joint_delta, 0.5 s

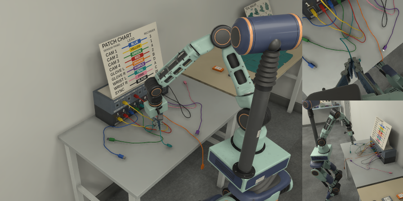R joints -9 29 44 115 -44 55 82, 382 244 136, 16 -21 -97, -7 -98 20, 3. Torso joints 330. Base. Camera -663 936 1149, 70 -44 -57, -53 -85 0

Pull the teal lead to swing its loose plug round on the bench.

R285673429352380667496498 B500500500
